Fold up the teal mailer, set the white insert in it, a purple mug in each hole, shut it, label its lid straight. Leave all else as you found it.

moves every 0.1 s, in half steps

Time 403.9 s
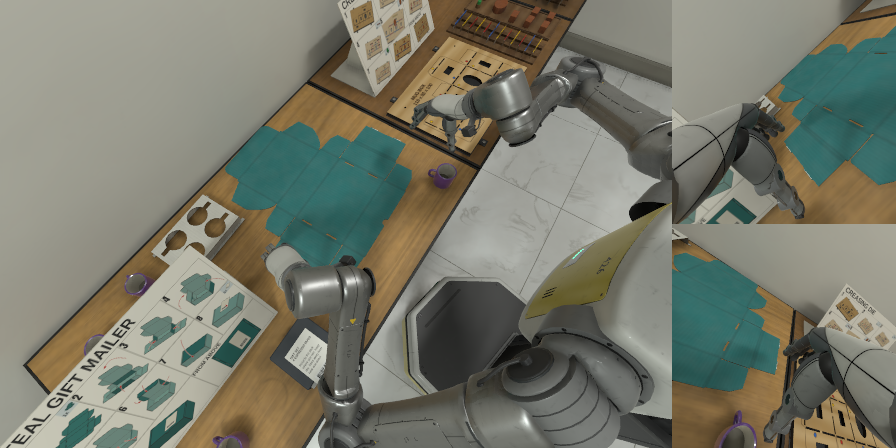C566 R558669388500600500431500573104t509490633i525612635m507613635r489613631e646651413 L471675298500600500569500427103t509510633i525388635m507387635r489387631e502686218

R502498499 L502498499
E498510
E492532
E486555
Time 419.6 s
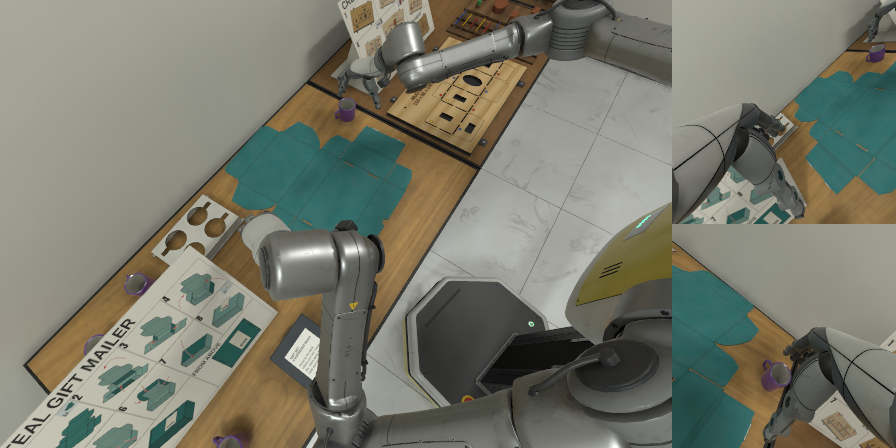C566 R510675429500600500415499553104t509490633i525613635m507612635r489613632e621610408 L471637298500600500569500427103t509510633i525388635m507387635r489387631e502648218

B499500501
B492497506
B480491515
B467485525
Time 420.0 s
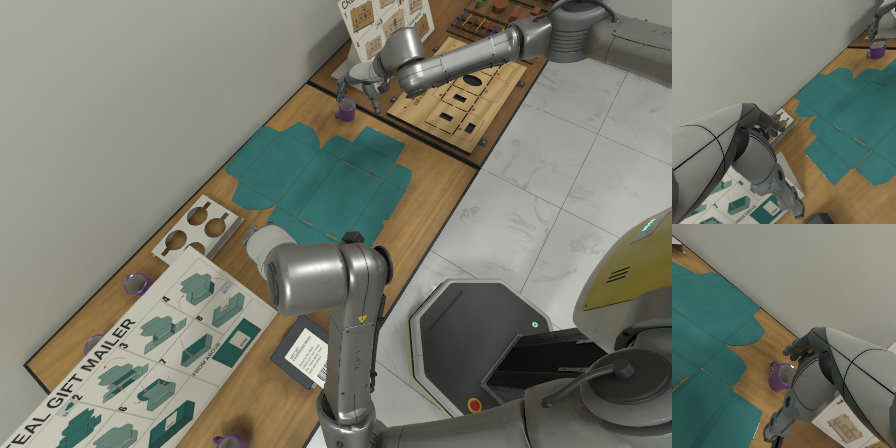C566 R510676423500600500414500551104t509490633i525613635m507612635r489613632e622610406 L475638291500600499571499429103t509510633i525388635m507387635r489387631e507648213

B457480533
B451478537
B449477538
B453479535
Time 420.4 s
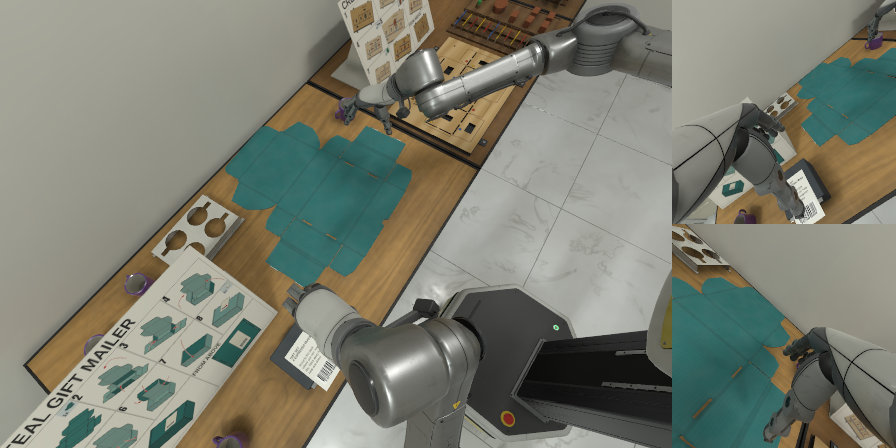C566 R517675400499600500409499541104t509490633i525613635m507612635r489613632e628610396 L496637264500600500578500438103t509510633i525388635m506387635r489387631e534648192

B461482530
B472487522
B486494511
hold
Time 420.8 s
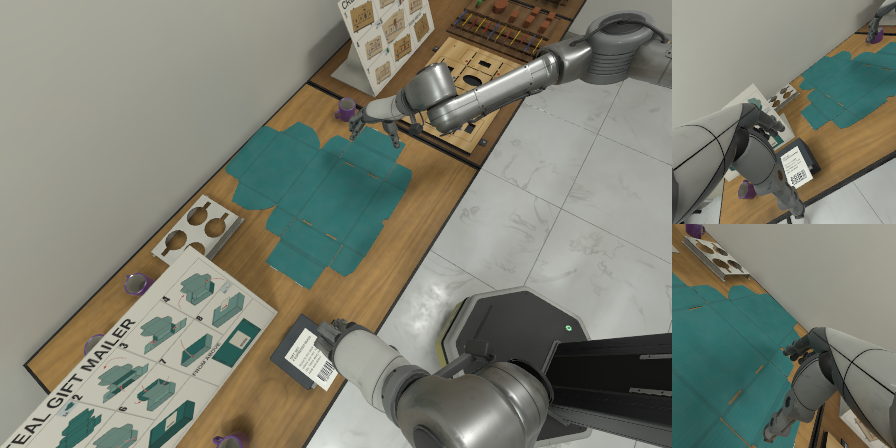C566 R520675390499600500407499536104t509490633i525613635m507612635r489613632e631611391 L507637254500600500581500442103t509510633i525388635m507387635r489387631e552648181

hold
hold
hold
hold
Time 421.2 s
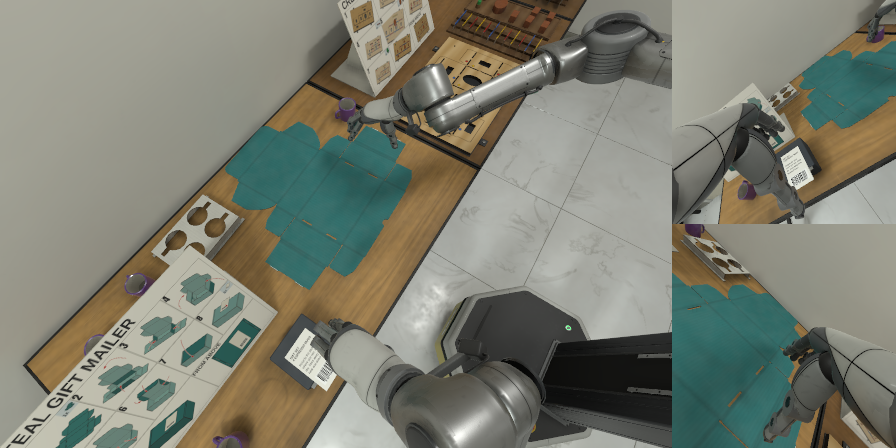C566 R519675390500600500407499536104t509490633i525613635m507612635r489613632e631610391 L506637254500600500581500442103t509510633i525388635m507387635r489387631e552648181

hold
hold
hold
hold
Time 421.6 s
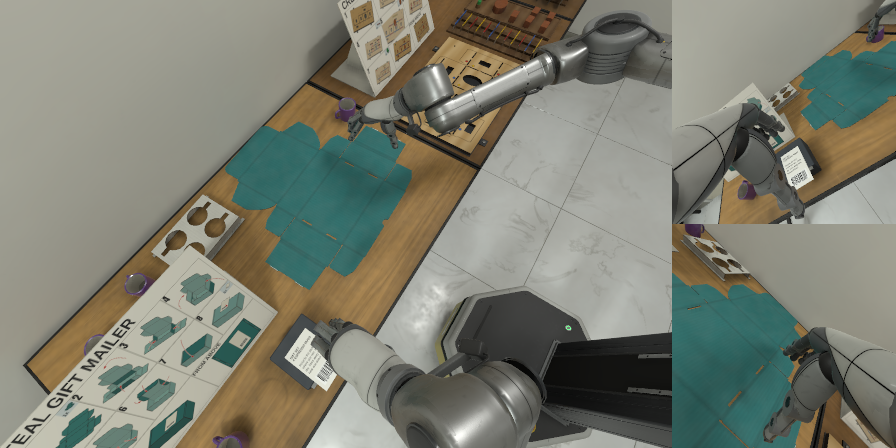C566 R519676390500600500407500536104t509490633i525613635m507612635r489613632e632610391 L506637254500600500581500442103t509510633i525388635m507387635r489387631e552648181

R503500505 L493508514e491488497
R504504509500502500500 L480520532e483480496
R503510512499504498500 L467532548499498498500e480488517
R503512515499504498500 L458542560
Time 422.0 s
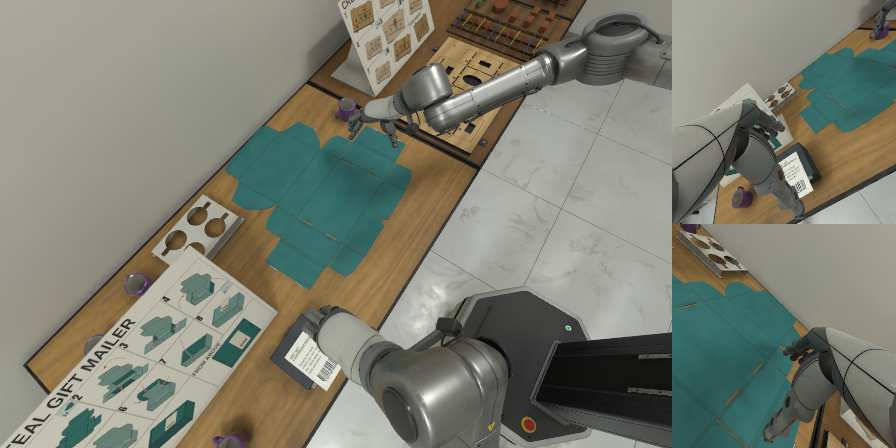C566 R519677392500600500407500538104t509490633i525613635m507612635r489613632e631611390 L500643262501600499582498443103t509510633i525388635m507387635r489387631e549645182

R501514521499504498500 L452548569499498498500
R504516524499504498500 L450550573
R505518526499506498500 L448550574500498500500
R503520527499508498500 L448550574500498500500
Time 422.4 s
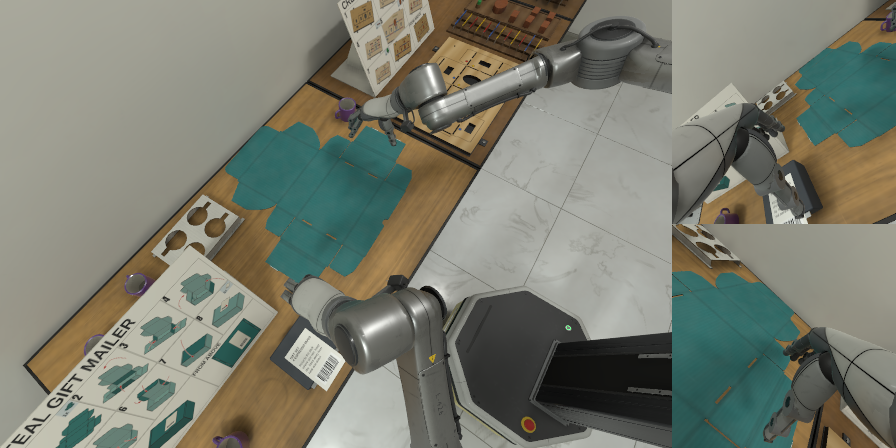C566 R519681398502600499409502541104t509490633i525613635m507612635r489613632e630612389 L488655277504600497583495444103t509510633i525388635m507387635r489387631e545646195

R502520529499508498500 L448550574500498500500
R503522531501506497500 L448550574e492508579
R503524531500506496500 L450550573501498502500e495506584
R503522531498508497500 L450552573500498500500
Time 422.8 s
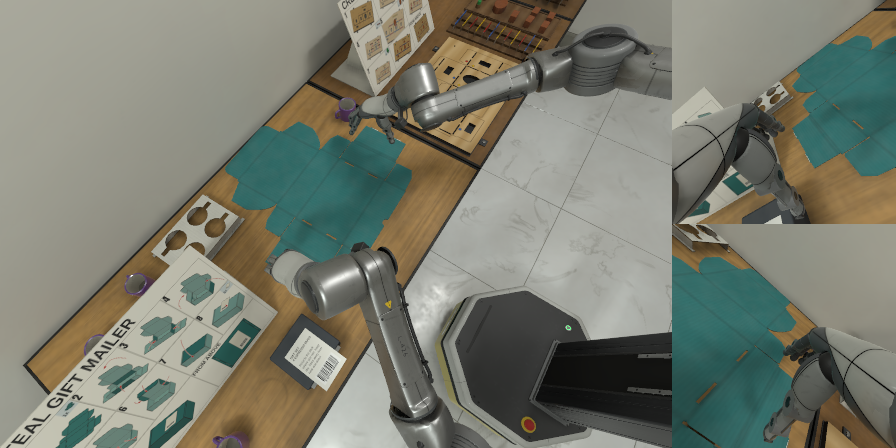C566 R519687405505600497411506546104t509490633i525613635m507612635r489613632e627614387 L476666293506600496583493445103t509510633i525388635m507387635r489387631e542647211

R502520529499508498500 L448550574500498500500
R504520528501506497500 L448550574
R504518524499506498500 L450552573499498503500
R502514522500506500500 L452554569500496500500
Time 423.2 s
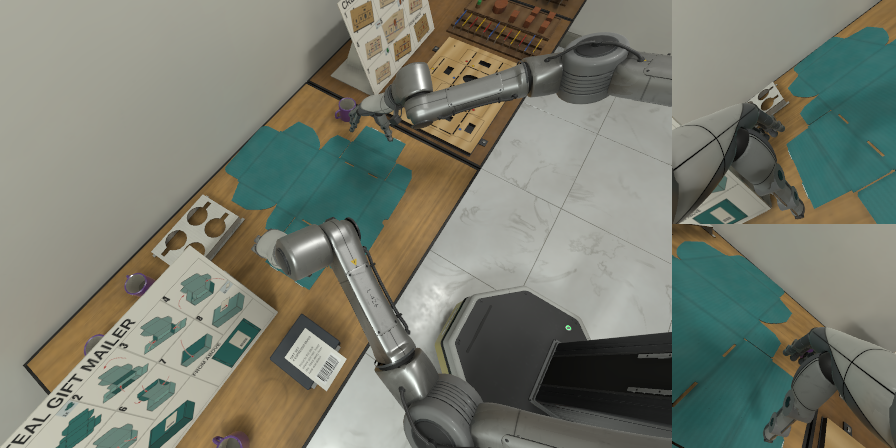C566 R519692411506600496414508550104t509490633i525613635m507612635r489613632e624616383 L464678309508600495584491446103t509510633i525388635m507387635r489387631e539642229

R503514519502504499500 L461562558
R505512516501504497500 L472570545
R504508509 L485564524
R503504508500502500500 L495550508
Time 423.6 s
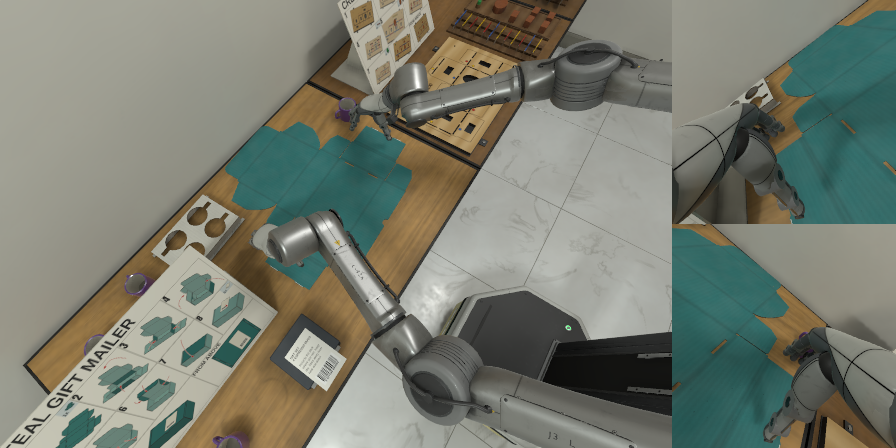C566 R519695414507600495415509552104t509490633i525613635m507612635r489613632e620617379 L458692317508600495584490447103t509510633i525388635m507387635r489387631e539638244

L500526500
L503508501
hold
hold
hold
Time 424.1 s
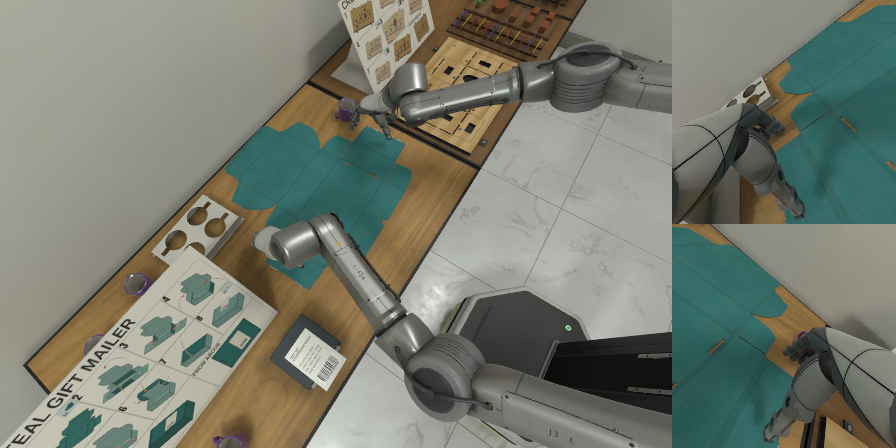C566 R519695415507600495415509553104t509490633i525613635m507612635r489613632e620617379 L458695317507600496584492447103t509510633i525388635m507387635r489387631e540638245

hold
R507496496 L505496497
R506496494 L505494497
hold
hold
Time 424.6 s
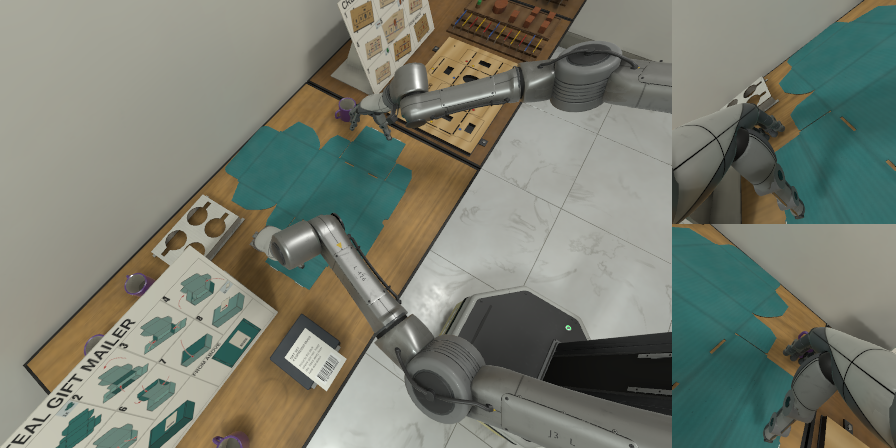C566 R520695415507600495415509553104t509490633i525613635m507612635r489613632e620617379 L458695317507600496584492447103t509510633i525388635m507387635r489387631e540639244

hold
R505500497 L503500498
R507504496 L505504497
R508506495 L507506496
R507508496 L505508497
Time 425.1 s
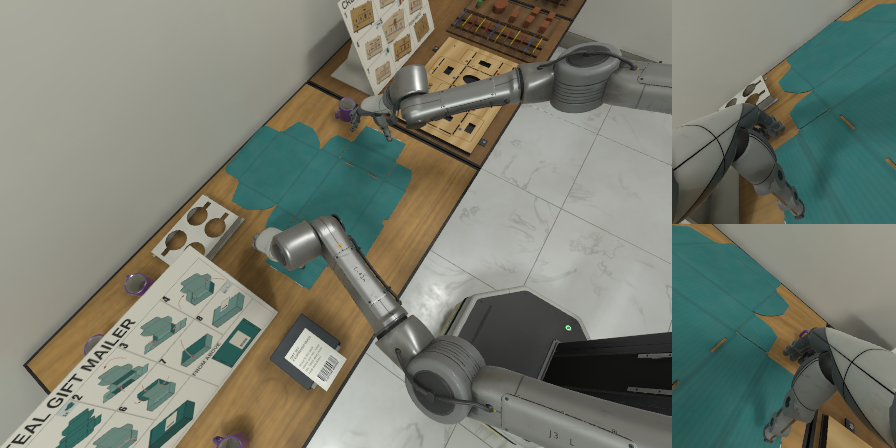C566 R520696414507600495415509553104t509490633i525613635m507612635r489613632e620618379 L459696316507600496584492447103t509510633i525388635m507387635r489387631e541639244

R505508497 L503510498
R503508498 L503510501
R503508498 L502508499
R505508497 L503508498
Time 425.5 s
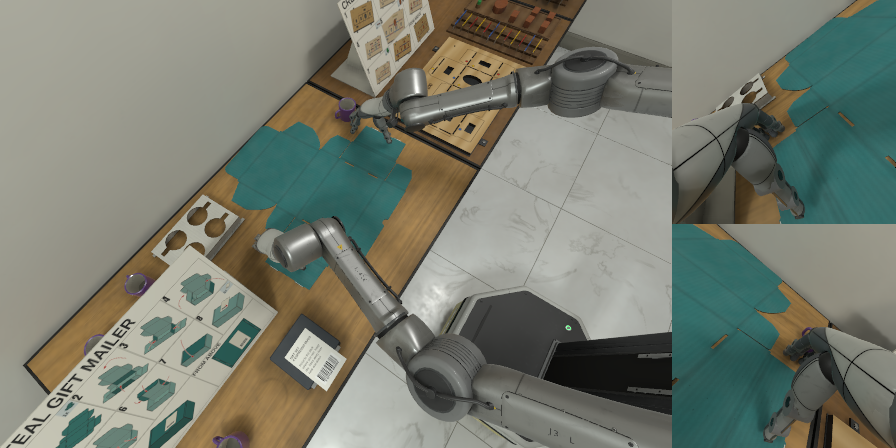C566 R520699414507600495415509553104t509490633i525613635m507612635r489613632e619619377 L459698317507600496584492447103t509510633i525388635m507387635r489387631e541640245

R505508497 L503508498
R505508497 L503508498
R505512497 L503512498
R505496497m500501501 L502498499
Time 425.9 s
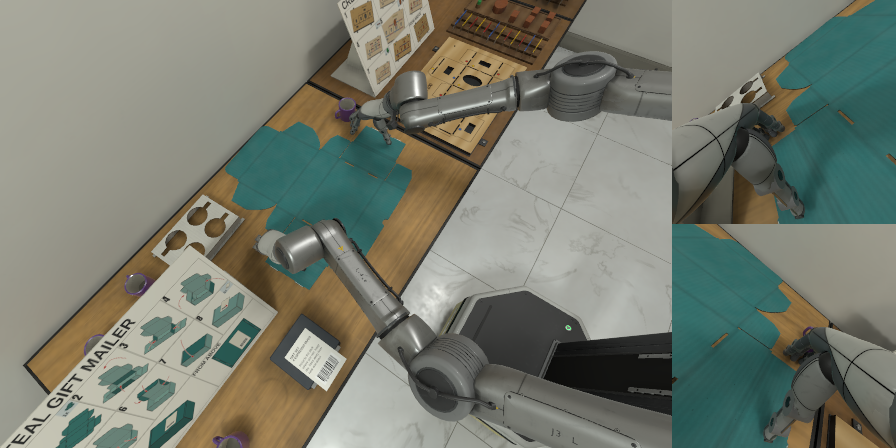C566 R520700414506600496415507553104t509490633i525613635m507611634r489613632e618620375 L459699316506600496584493447103t509510633i525388635m506387635r489387631e542640245

Rm500502501 L502496499
hold
hold
hold
hold
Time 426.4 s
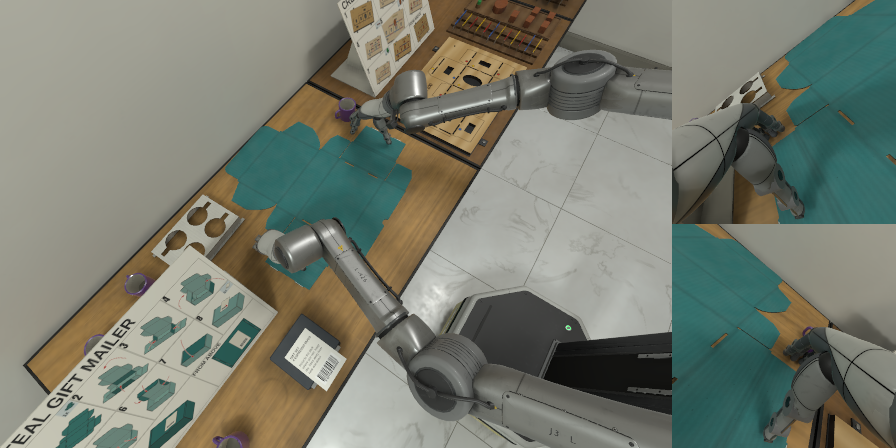C566 R520699414507600496415508553104t509490633i525613635m506613635r489613632e619620376 L459699316507600496584492447103t509510633i525388635m506387635r489387631e541640245

R513502491499500498500 L510502493499500498500
R520504487 L517504489
R524504485499500498500 L520504487
R525502486m500496501 L520504487m500504501
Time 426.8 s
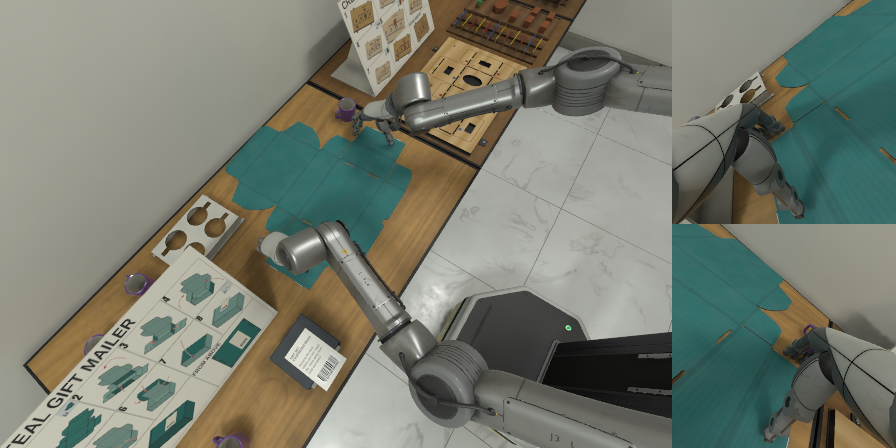C566 R522700413507600496416508553104t509490633i525613635m506617635r489613632e623620380 L461699315507600496584492447103t509510633i525388635m506384634r489387631e542642242

R526502488m500495501 L521504489498500497500
R529502486m500495501 L525504486m500505502
R537504481498502497500m500495501 L532504484m500506502
R545502478m500495501 L541504478m500507502
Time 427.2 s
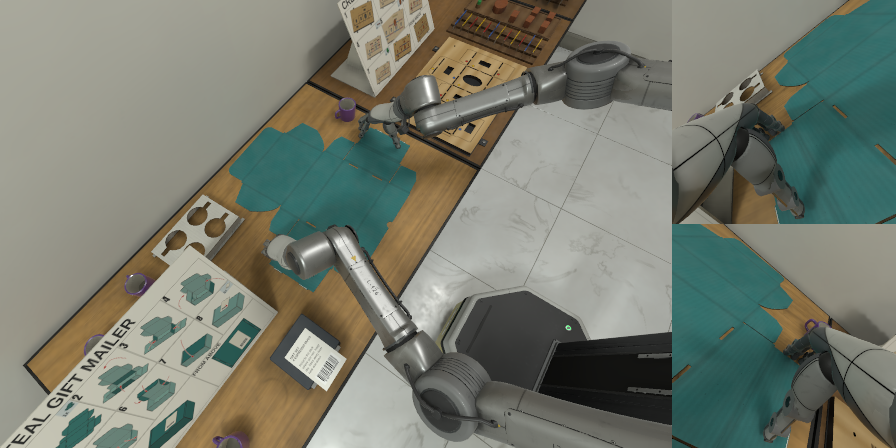C566 R528700410507600496416508553104t509490633i525613635m507615635r489613632e631622385 L466699313506600496584492447103t509510633i525387635m506384635r489387631e545647237

R550502475 L547504477498502497500m500507501
R556504473497502499500i499498500e549502528 L550504475
R561504470m500496501 L555506471m500506501
R566502467 L559504469498502497500
